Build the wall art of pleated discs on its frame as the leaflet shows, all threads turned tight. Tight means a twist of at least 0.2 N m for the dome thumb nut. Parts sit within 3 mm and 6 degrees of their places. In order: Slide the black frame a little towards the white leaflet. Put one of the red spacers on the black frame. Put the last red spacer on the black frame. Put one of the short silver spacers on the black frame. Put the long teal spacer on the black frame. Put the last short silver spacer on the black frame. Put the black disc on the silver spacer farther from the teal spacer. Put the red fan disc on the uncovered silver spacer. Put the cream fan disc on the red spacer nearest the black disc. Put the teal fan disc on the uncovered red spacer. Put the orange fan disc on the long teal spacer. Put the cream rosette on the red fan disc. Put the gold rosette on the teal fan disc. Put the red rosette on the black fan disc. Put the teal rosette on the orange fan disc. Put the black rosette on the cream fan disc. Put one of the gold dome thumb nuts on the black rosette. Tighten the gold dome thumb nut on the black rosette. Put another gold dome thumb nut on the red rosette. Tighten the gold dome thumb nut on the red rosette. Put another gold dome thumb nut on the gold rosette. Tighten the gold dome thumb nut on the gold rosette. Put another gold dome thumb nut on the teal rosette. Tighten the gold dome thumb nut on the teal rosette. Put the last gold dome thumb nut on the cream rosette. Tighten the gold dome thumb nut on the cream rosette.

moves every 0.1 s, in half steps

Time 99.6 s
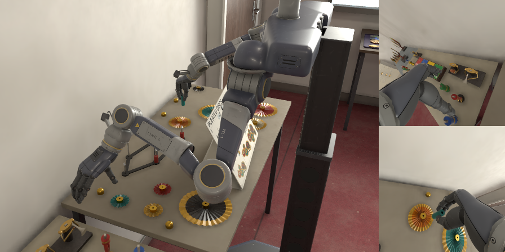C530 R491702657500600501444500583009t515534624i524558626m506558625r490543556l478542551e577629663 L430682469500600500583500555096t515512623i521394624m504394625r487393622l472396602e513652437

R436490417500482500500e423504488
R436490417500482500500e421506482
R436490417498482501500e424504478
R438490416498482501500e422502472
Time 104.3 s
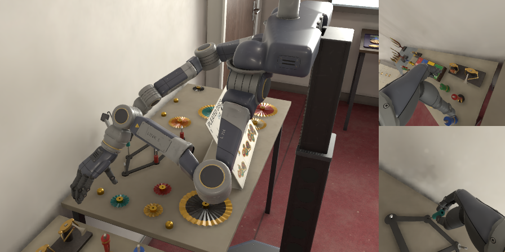C530 R435712586500600500410500544009t514534624i524558625m506558625r490543556l478542551e520638621 L430683469500600500583500555096t515512623i521394624m504394625r487393622l472396602e513652437

R503508501
R503510501
R501510502t500509497i499495498m500496498e496498493
R501510502t500507498i499496499m500496499
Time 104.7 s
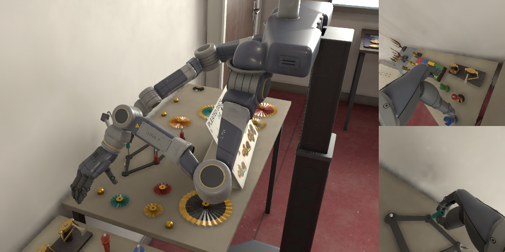C530 R435715586500600500410500544009t514533624i524557625m506558625r490543556l478542551e519638620 L430683469500600500583500555096t515512623i521394624m504394625r487393622l472396602e513652437

R501508502
R503510501t501509498m500497499l500500501
R503510501
R503510501
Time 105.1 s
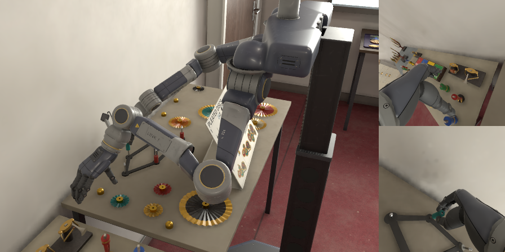C530 R435717586500600500410500544010t514533625i523557626m506558625r490543556l478542551e519639619 L430683469500600500583500555096t515512623i521394624m504394625r487393622l472396602e513652437

R503510501
R503508501
R503508501
R503510501
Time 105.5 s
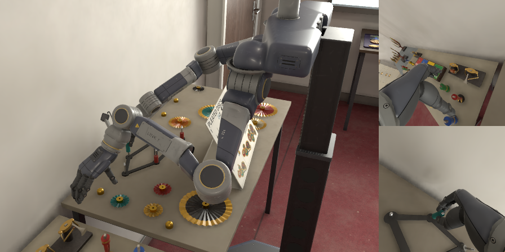C530 R435719586500600500410500544010t514533625i523557626m506558625r490543556l478542551e519640619 L430683469500600500583500555096t515512623i521394624m504394625r487393622l472396602e513652437

R503510501t501510497m500496498l501500500
R503510501
R503510501i499496498
R501508502
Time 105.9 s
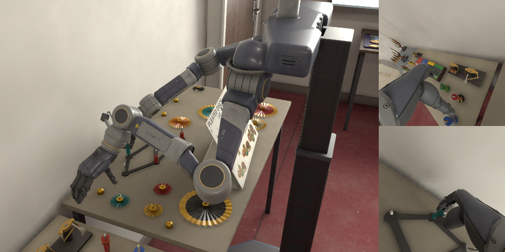C530 R435722586500600500410500544009t514533624i523557625m506558625r490543556l478542551e520642617 L430683469500600500583500555096t515512623i521394624m504394625r487393622l472396602e513652437

R501508502i499495498
R503510501t502510497
R503510501t502511497
R503510501
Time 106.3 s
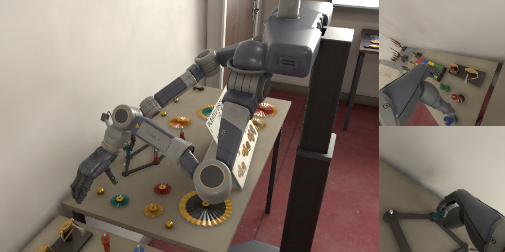C530 R435724586500600500410500544009t514533624i523557625m506558625r490543556l478542551e520643616 L430683469500600500583500555096t515512623i521394624m504394625r487393622l472396602e513652437

R503510501
R503508501m500495498
R501504502
R500502500t501512496
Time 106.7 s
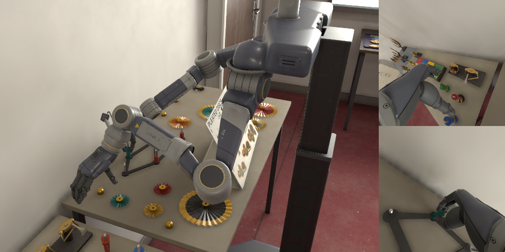C530 R435726586500600500410500544009t514533624i523557625m506558625r490543556l478542551e520644615 L430683469500600500583500555096t515512623i521394624m504394625r487393622l472396602e513652437

hold
R503500501
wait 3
Li501500500r500505501
Lm501500500r500528499l501515506
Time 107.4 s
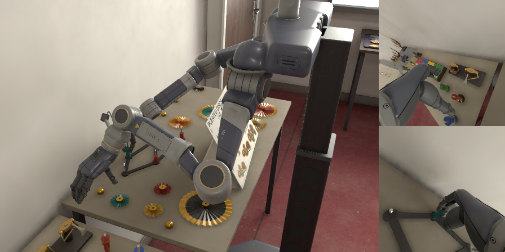C530 R435726585500600500410500544009t515534624i524557625m506558625r490543556l478542551e520644615 L430683469500600500583500555096t515512623i521394624m504394625r487393622l472396602e513652437

Li502500500m502500500r501560478l505546502
Lr502558452l507563477
Lr504533448l506546454
Lr502507467l503517460
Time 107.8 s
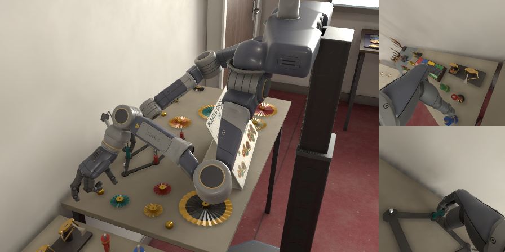C530 R435726585500600500410500544009t515534624i524557625m506558625r490543556l478542551e520644615 L430683469500600500583500555096t515512623i523395624m506394625r490458587l477455593e513652437

Ll501500479
Lr500500498
Rt500507498i499497499m500497499 L504492502500502500500t500494501i501510501m500507500r500500499l501500497
R503498501t500501500i500499500m500499500 L505476508500504500500t500488501i501515501m500512500l500500498
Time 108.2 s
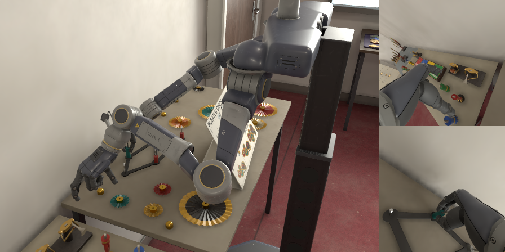C530 R435726586500600500410500544009t515534624i524557625m506558625r490543556l478542551e520644615 L430682469500600500584500555096t515512623i523395624m506394625r490460567l479461561e513652437

Rt500499500i500501500m500501500 L512466518498510501500t500488501i500513500m500512500
Rt500498500i500503500m500503500 L520466535498522501500t500487500i500511500m500512500
R503492501t500497500i500504500m500504500 L525472546500528500500t500488500i500512500m500512500
R503474501t500494500i500508500m500507500r500499501l500499501 L530480552500534500500t500487500i500513500m500512500e503492493
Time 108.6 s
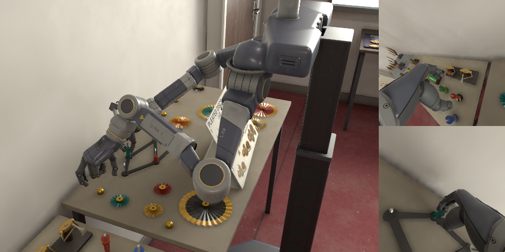C530 R435726585500600500410500544015t514531624i524560625m506561625r490543556l478542551e520644615 L434675476500600500591500542065t515494624i524415625m506412625r490460566l479461560e512650436

R501454502i500508500m500507500r500499502l500500503e495474518 L533488557500536500500t500488500i500512500m500512500e506494494
R503434501r500498506l500499504e494464523 L533494557500536500500t500489500i500505500m500512500e505500497
R511424510499502498500i500502500r500499504 L532500560502538499500t500490500i500505500m500507500e503502501
R532428534499508498500r500499506l501497504 L531502558502538499500t500498500i500504500m500505500e503502501
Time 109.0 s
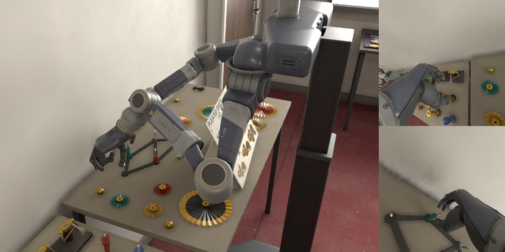C530 R436713586500600500410500544027t514526624i524568625m506568625r490541561l478541555e519637621 L440674488500600500599500515039t515480624i524426625m506426625r490460566l479461560e514649435

R551442555500514500500t501500500r500499505l501498503 L533504557500536500500t500497500m500503500e501504502
R563460571500518500500r500499503l501499503 L534504559500536500500t500497499m500503499e499504503
R569470576500520500500r500500502 L532506560500538500500t500499500m501501500e497502502
R570474578499520498500l500500501 L531508558500538500500t500497500i500502500m500502500e495502503
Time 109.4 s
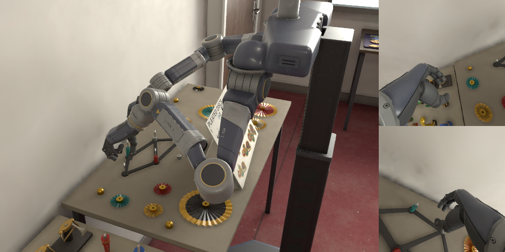C530 R448703600499600500417500555027t515526624i524568625m506568625r490540565l479539559e528633637 L447676501500600499599500487032t515477624i524430625m506429625r490460566l479461560e514650435

R571478578501520497500l500500501 L531510558500536500500t500500501i499500500m500500501e492504505
R571478578502522499500 L531512558502536499500i500499500e490504507
R571478578500522500500 L533512557502536499500t500501500i500499500m500499500e488502508
R570480578499520498500 L532512556500536500500e486502507
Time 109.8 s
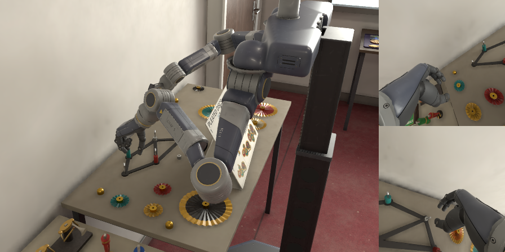C530 R463698617500600500427500568027t515526624i524568625m506568625r490540566l479539559e542631650 L453678514500600500592500460032t515477625i524429625m506430626r490460566l479461560e512651437

R573480579499520498500 L533514557501536502500e482502509
R573480579500522500500 L531516558500536500500
R570482578502522499500 L530516557500538500500
R569482576502520499500e574484528 L530516557500538500500
